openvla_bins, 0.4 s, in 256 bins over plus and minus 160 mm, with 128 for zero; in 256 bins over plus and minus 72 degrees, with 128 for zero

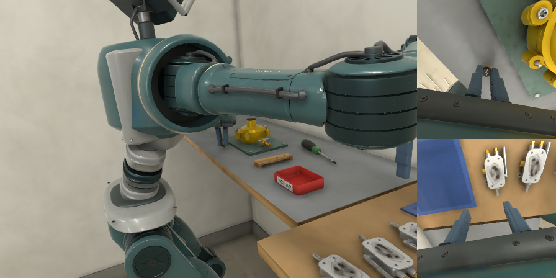R 392 52 541, 11 95 28, -89 22 -39, 60. L 59 16 1145, 12 95 28, 90 1 -43, 15. Base. Camera 380, -11 -95 -29

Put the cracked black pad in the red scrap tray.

128 128 128 128 128 128 140 158 120 60 130 141 132 25 128 128 128
